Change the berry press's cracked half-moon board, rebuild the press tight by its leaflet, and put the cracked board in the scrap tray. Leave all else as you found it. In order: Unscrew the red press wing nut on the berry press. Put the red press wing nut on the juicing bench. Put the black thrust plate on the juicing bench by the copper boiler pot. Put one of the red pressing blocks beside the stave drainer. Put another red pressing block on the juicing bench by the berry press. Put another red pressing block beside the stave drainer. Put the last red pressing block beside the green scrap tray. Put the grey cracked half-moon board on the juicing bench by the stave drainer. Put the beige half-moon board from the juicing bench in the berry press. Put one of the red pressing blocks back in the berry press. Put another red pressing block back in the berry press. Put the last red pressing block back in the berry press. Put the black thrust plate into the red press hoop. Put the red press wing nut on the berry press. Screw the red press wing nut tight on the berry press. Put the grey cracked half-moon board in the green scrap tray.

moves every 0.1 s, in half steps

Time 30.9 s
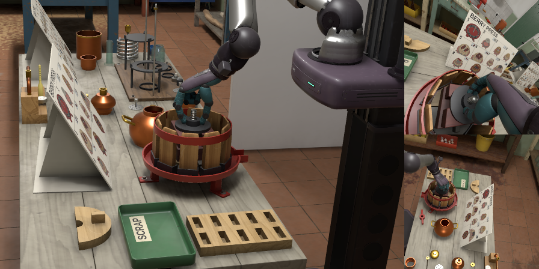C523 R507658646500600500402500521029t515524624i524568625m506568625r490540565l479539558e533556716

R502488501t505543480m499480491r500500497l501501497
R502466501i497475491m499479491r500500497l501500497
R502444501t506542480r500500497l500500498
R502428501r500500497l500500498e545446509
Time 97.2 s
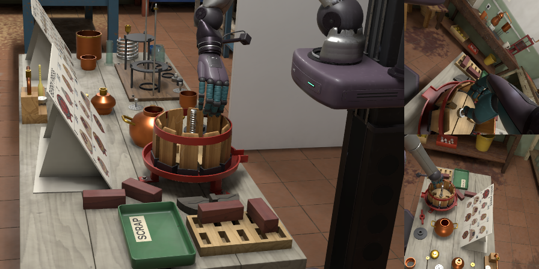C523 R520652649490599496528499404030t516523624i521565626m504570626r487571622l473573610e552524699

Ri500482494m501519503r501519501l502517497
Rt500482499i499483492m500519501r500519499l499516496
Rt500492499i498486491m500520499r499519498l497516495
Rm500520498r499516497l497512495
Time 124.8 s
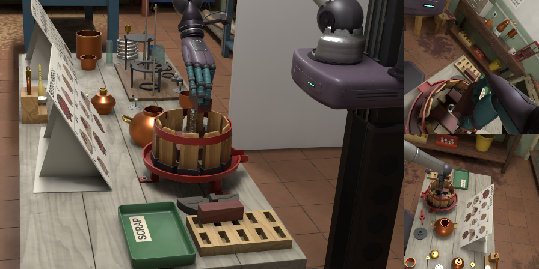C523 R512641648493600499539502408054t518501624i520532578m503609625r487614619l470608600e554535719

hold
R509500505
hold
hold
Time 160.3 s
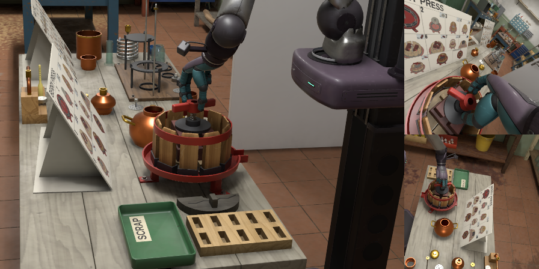C523 R507645646500600500449500586052t514512624i524578625m507579625r490541559l479539554e550520664

R503448503r500501504l500500502
Rl500500502
R501490502r500500503
Rt500501501l500500502
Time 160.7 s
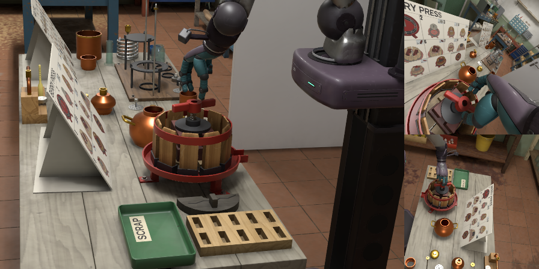C523 R507639646500600500449500586051t515514624i524579626m507579625r490541563l478539557e555516666

Ri499500500r500500502
Rr500500502l501500502
Rt505502500i500504500m500501500
Rt530518498i501519498m500512502r500498507l500500502
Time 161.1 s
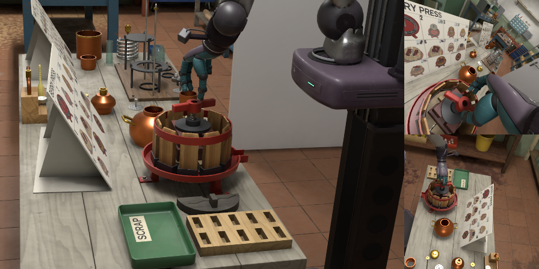C523 R507639646500600500449500586050t519516625i524582626m507580625r490541566l479539560e555516666

Rt550540485i502542489m499538499r498506531l500499513
Rt547559468i503553476m498558487r494546553l492521540
Rt517566456i502541476m498554477r488595529l483565537
Rt487553463m498533479r493589501l481577512
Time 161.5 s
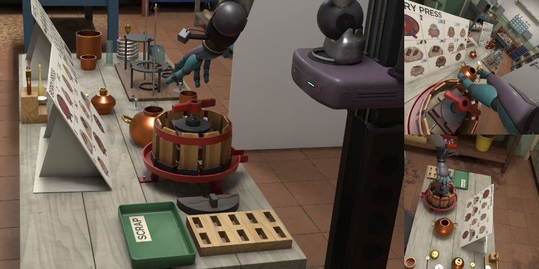C523 R507639646500600500449500586042t571585587i527639602m505644610r480611619l466581606e555516666

Rt483530478i500507492r500555478l486557486
Rt494509493i498498501m500503498r502515489l495522486
Rt499493505i493478518m499483512r502497502l498505496
Rt495478513i490445529m499429519r503452519l503479512
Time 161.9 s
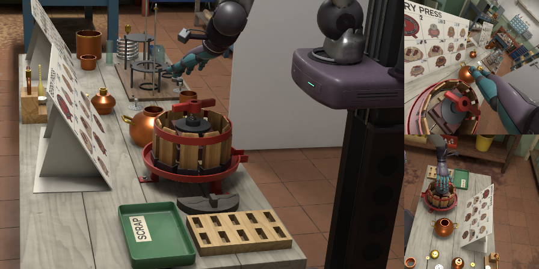C523 R507639646500600500449500586020t558598579i522628611m504639614r482635606l458618590e555516666

Rt484465512i493419521m501400486r507412498l512442511
Rt472457502i498433507m503421458r508415460l518426479
Rt471462495i501465498m502466458r505453452l514447461
Rt481477494i501483496r502488471l509482465
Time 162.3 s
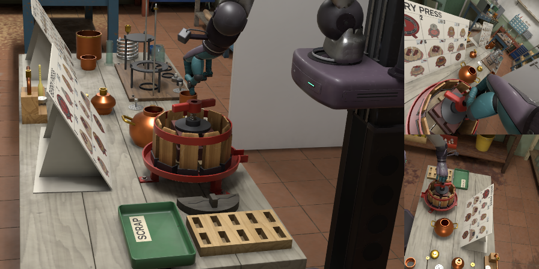C523 R507639646500600500449500586000t528550584i517553626m506544580r490540574l476539570e555516666

Rt491490496i500495499m500498493l503498484
Ri500497499m500500495r500500494l501500494
R494498519t498498499i500499500l500500497
R482494549i500499500
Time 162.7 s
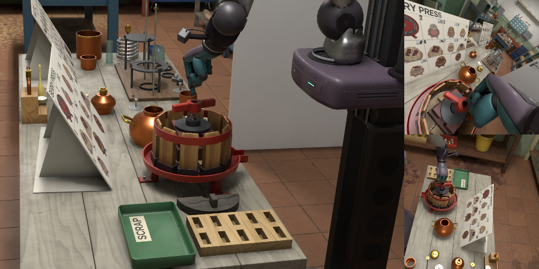C523 R507639647500600500449500586000t522544581i517548625m506544575r490540567l477539560e555516666

R475512566
R479548558r500500499
R501564540
R535548523
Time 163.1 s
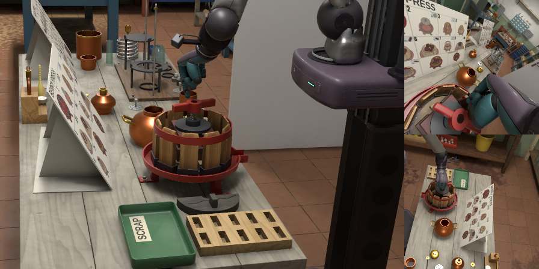C523 R504646656501600500449501586000t521544581i517547624m506544574r490540566l477539560e551518668

R560520509
R573502494
R567500478
R555500462
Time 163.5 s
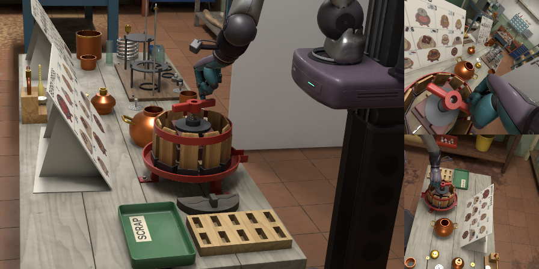C523 R515647655500600500449500586000t521544581i517547624m506544574r490540566l477539560e553517667

R539500443
R526502424500500500500
R496502413
R456502408
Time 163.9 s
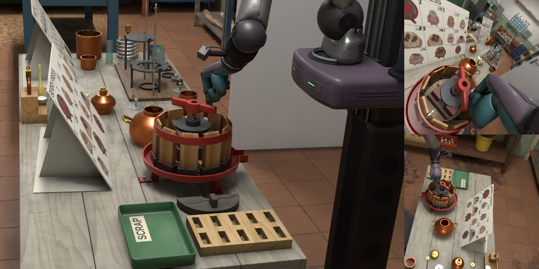C523 R518647642500600500449500586000t521544581i517548625m506544574r490540566l477539560e551519661

R416502430
R389502474
R392502534
R419502587
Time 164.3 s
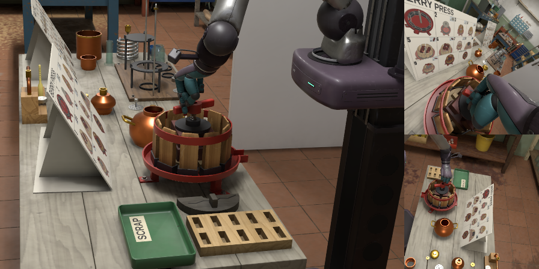C523 R501648638500600500449500586000t521544581i518546624m506544574r490540566l477539560e543525659

R471502616i500502501
R528500618
R579500587i499503501
R614500539i499503501
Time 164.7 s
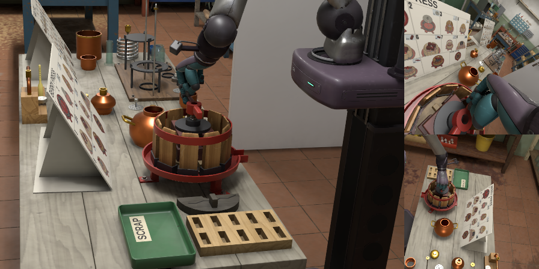C523 R505648656500600500449500586000t521544581i517548625m506544574r490540566l477539560e548521667

R614502479
R592502427
R543504394e475520455
R487504386
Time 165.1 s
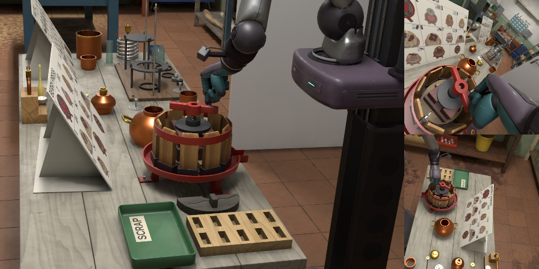C523 R518649644499600500449500586000t521544581i517551626m506544574r490540566l477539560e550519662

R432504410i500497499
R395502453
R388502513i500497499
R405502570
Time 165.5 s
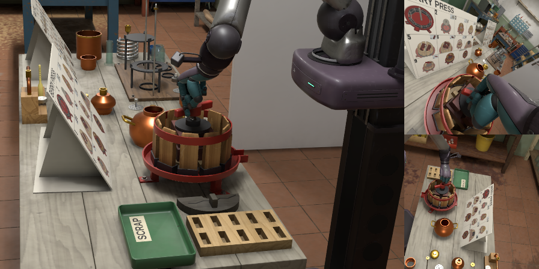C523 R502650637500600500449500586000t521544581i517547624m506544574r490540566l477539560e542526659

R450502608i500499500
R507500621i500501500
R556500602
R587500565i500502501
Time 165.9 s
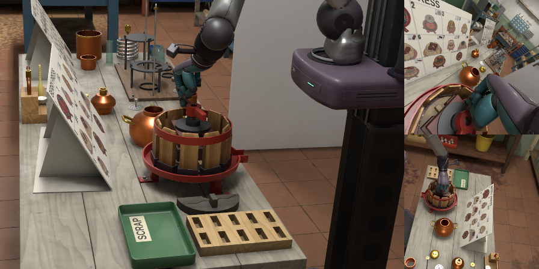C523 R503650655500600500449500586000t521543580i518545623m506544574r490540566l477539560e545523667

R581500530
R554500509i499502501
Ri499503501
hold
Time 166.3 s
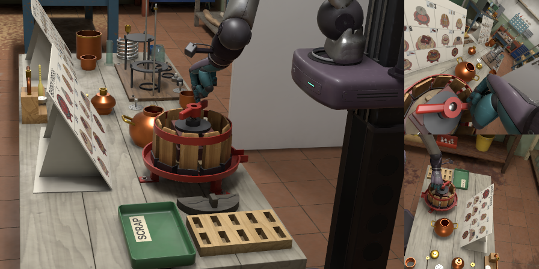C523 R511650657500600500449500586000t521544580i517548625m506544574r490540566l477539560e550520668

hold
hold
R528500481i500499500
R550502458
R552502419
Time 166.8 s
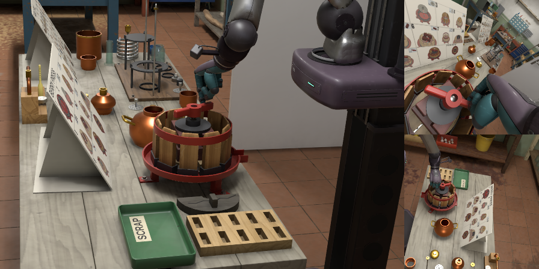C523 R516650653500600500449500586000t521544580i517550625m506544574r490540566l477539560e550519666

R529502392i500497499
R476502387
R427502406
R392504463i501496499
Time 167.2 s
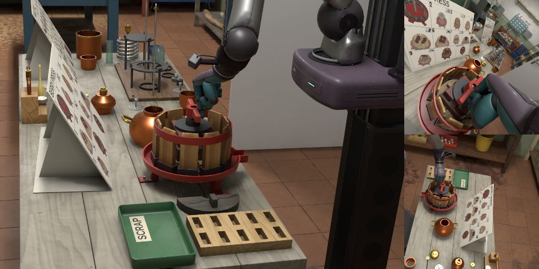C523 R511651636500600500449500586000t521544580i517548625m506544574r490540566l477539560e545524658

R384502521
R412502581
R458502615
R522502617
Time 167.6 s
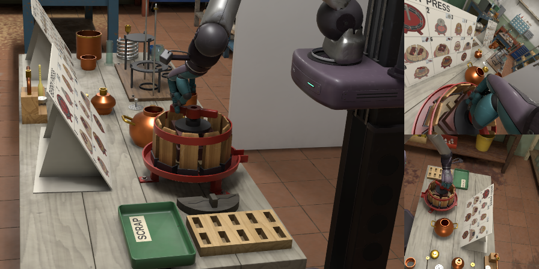C523 R498651648500600500449500586000t521544580i518545623m506544574r490540566l477539560e541526664

R577500595
R611500540i499502501
R620502487
R591502429i499502501
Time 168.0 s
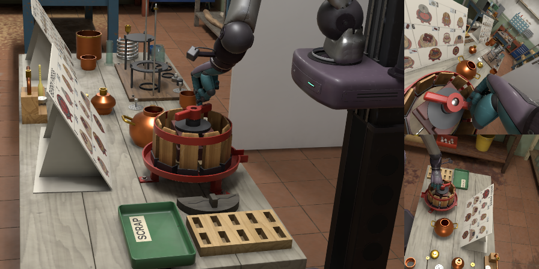C523 R515652654500600500449500586000t521544580i517548625m506544574r490540566l477539560e548521666

R548502393i499501500
R483502387
R432504405
R394504457i499502501
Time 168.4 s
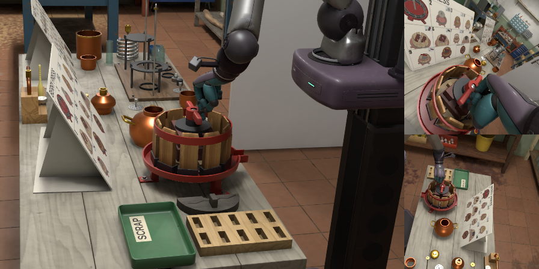C523 R512652636500600500449500586000t521544580i517546624m506544574r490540566l477539560e544525658

R383502514
R408502567
R445500597
R491500597i499501500
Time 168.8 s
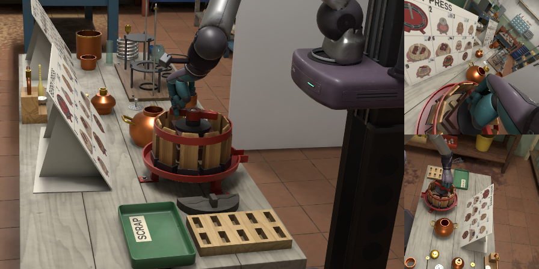C523 R497653646500600500449500586000t521544580i517548624m506544574r490540566l477539560e540528663

R522500583
R540500562i500499500
R545500544i500501500
R542500527i499500500
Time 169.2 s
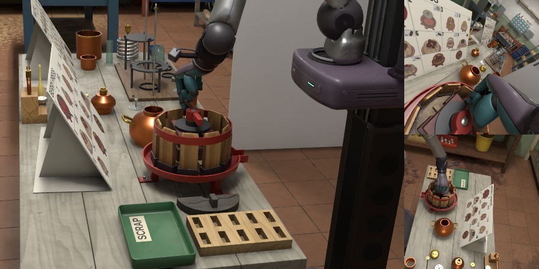C523 R503653656500600500449500586000t521544580i517547624m506544574r490540566l477539560e544524667

R537500517i499500500
R529498508i499501501
R523498507i499500500
R517500505i499502501
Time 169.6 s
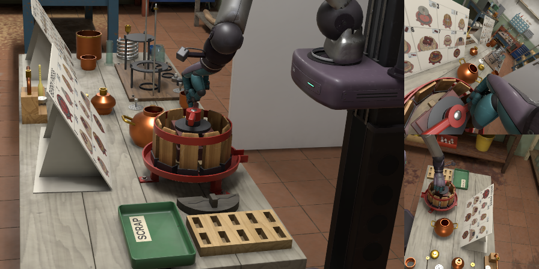C523 R507653657499600500449500586000t521544580i517548624m506544574r490540566l477539560e546522667

hold
R510500503
hold
Ri500499500
Ri500499500
R498498501
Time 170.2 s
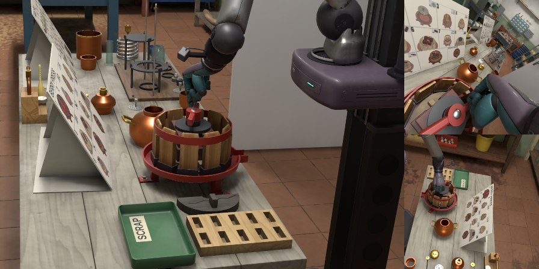C523 R507653657499600500449500586000t521544580i517549625m506544574r490540566l477539560e546522667

R476494495
R471478485
R479454473
R497434466
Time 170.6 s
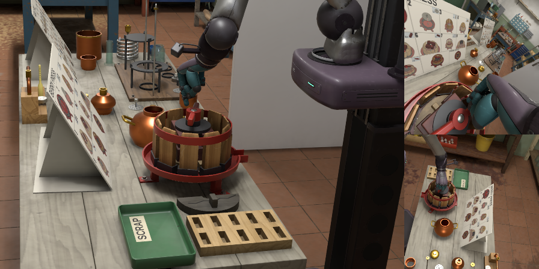C523 R503648654500600500449500586000t521544580i517549625m506544574r490540566l477539560e547522668

R511426463
R513438470
R509462482
hold
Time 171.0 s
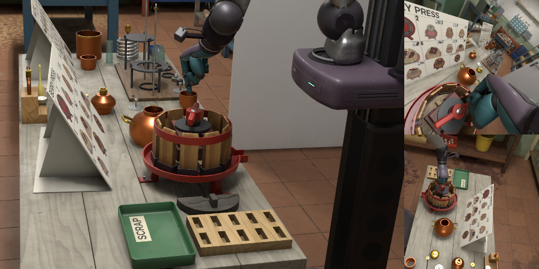C523 R505639650500600500449500586000t521544580i517549625m506544574r490540566l477539560e555517668

hold
hold
hold
Rt498500510i499512503m500501505r500500501
Rt496487532i498540503m499512524r499500513l501499506
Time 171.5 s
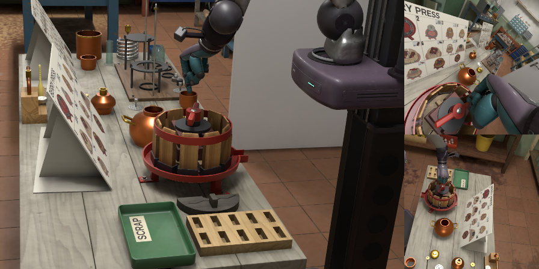C523 R505639649500600500449500586000t521544583i517551626m506544576r490540566l477539560e555516668

Rt496459540i501565491m498545539r497525542l499506528
Rt496430520i503565481m498576528r496562546l495540544
Rt497435495i505541480m499572506r498587520l490579522
Rt496460485r500565496l493577492
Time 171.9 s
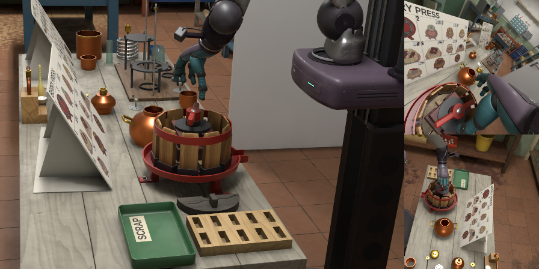C523 R505639649500600500449500586096t516479618i519624612m503615614r486599617l474580606e555516668

Rt499486489i502505495
Rt501496495r501509494
R503500497500498500500t501502502i501493506m500495505r500495505l502496505
R514498467501482498500t500511509i501488510m500488510r500489509l502492509
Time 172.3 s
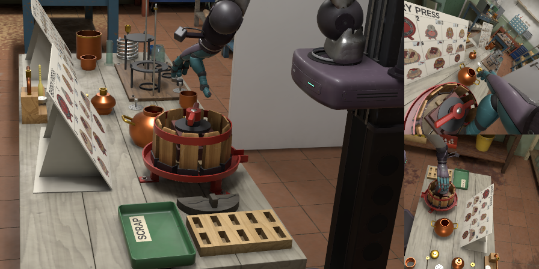C523 R505639649500600500449500586096t515465608i521628609m504629609r488629606l470623586e555516668

R527498429502462499500i500487510m500488510r500488509l502491509
R537504394502444499500t500511507i500486509m500488509r500488508l501488509
R543514379503436497500i500486508m500488508r500488507l501489509
R544532375503434497500t500504502i500487506m500487506r500489506l500489508
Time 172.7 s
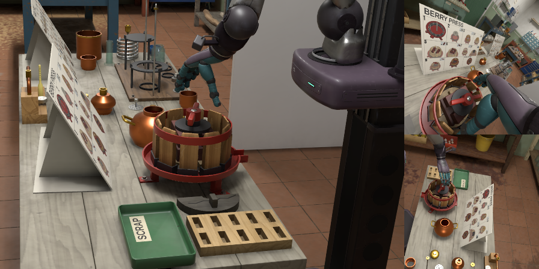C523 R510640635501600502428500569096t515478618i521610622m504613622r488612618l472608599e555517663

R543548379503432497500t500503502i500487503m500487503r500489503l500490506e453536447
R541566387502432499500t500505503i500490501m500488501r500490501l500492504
R540580397502432499500t500508504i500488500m500488500r500487500l501495503
R534596410502432499500t500513504i500488500m500488500r500487500l500499501
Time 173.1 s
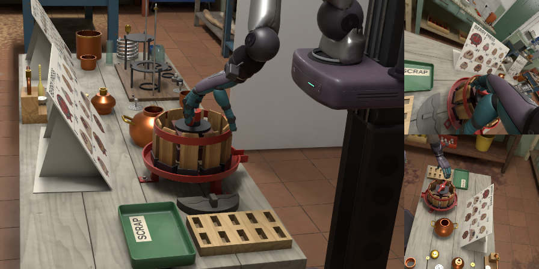C523 R517650615501600505407500536096t515484621i521594625m504596625r488597621l472597606e546524653

R530608423502432499500t500513503i500488500m500488500r500487500
R524618440502434499500i500488500m500488500r500487500l500493503
R519622456502436499500t500514500i500488500m500488500r500488500l501490503
R514612475502442501500t500512500i500488500m500488500r500488500l501489502e441596454
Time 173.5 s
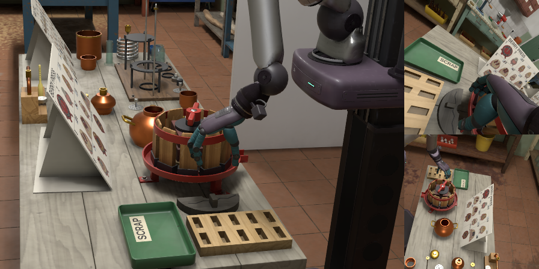C523 R521669603500600508400500497064t515500625i521578625m504581625r488580621l472591609e535538640

R510594488502452501500t500511500i500490500m500488500r500488500l500487501e450584471
R505558497499470502500t500512500i500495500m500495500r500495500l500488500
R502528501t500512500i500497500m500495500r500495500l500488500
Rt500511500m500497500l500495500
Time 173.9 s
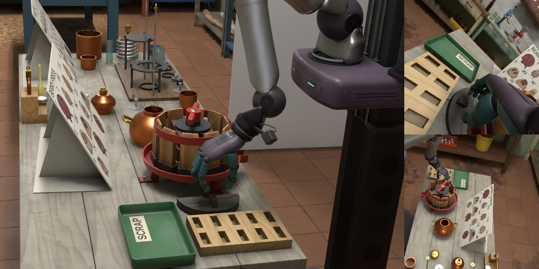C523 R522681601498600508403500476039t515516624i521568626m504570625r488570621l473575609e529549636

R501500504500500500500t500507500m500499500l500495500
Rt501510498i500494498m500496499
Rt500504500i500499500m500499500
Rt501509498i500496499m500497499
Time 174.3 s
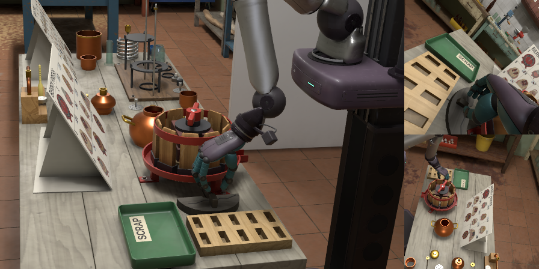C523 R522681601498600509403500476024t515526624i521564625m504566625r488568621l473570609e529549636

Rt502521494i500491497m500494498
Rt500503500i500499500m500499500
R499498502t499492502i500506501m500503501
Ri500508502
